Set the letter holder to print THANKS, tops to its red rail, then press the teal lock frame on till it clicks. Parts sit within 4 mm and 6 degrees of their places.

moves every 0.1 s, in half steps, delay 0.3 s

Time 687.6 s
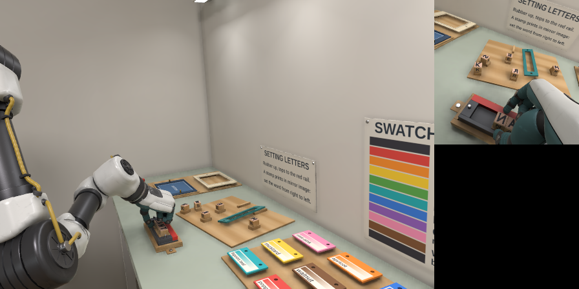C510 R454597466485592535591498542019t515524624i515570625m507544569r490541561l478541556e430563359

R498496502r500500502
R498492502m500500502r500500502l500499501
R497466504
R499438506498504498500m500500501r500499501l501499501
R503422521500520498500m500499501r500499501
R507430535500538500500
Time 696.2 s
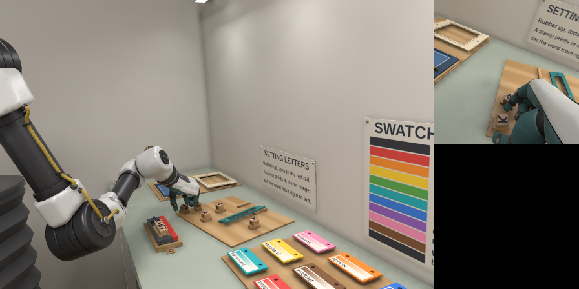C510 R467599502487592536594500534023t515520624i515573625m506543574r490541566l479539560e428570399

R492498499498566500500
R492498501498566500500
R494498501500566500500
R494498501500566500500
R494498501500564500500t500505500i500495500
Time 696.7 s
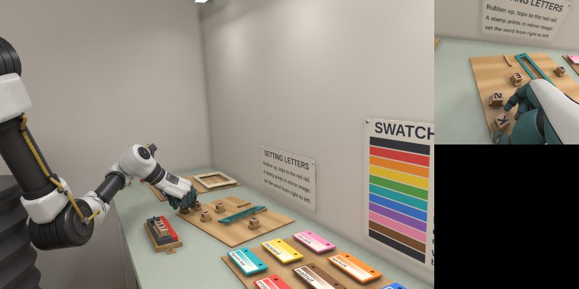C510 R467599502508593537598500479023t515520624i515573625m506543574r490541566l479539560e414570414

R494496501498554500500
R494496501498540500500t500503500i500498500
R496496499500520500500t500506499i500494499m500501498r500500498l500500498
Rt500502499i500497499m500501500r500499500l500499500
Rt500505499i500494499m500500498r500500498l500500498
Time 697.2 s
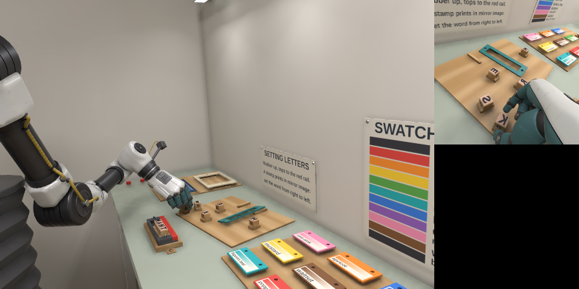C510 R467599502524593529577500437017t515525624i515570625m506543574r490541566l479539560e410565429

R498496498500500500500t500498501i500502501m500500502r500500501l500500501
Ri499502501
Rt500502501i500497501
Rt500505500i500495500
Rt500506500i500493500
Rt500506500i500493500
